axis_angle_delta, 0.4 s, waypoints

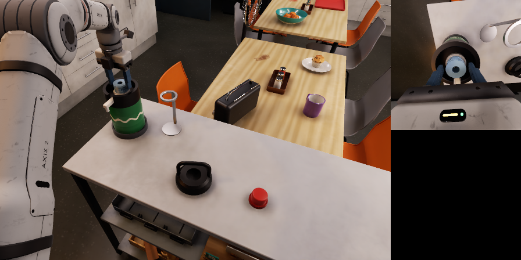R 731 184 215, -1 0 -100, -19 -98 0, 62. Camera 64 -239 705, 70 16 -70, 22 -97 0

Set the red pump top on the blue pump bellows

position: -2.0 -4.6 4.0; rotation: 0.92 0.25 0.31 0.2; gripper: 6.5
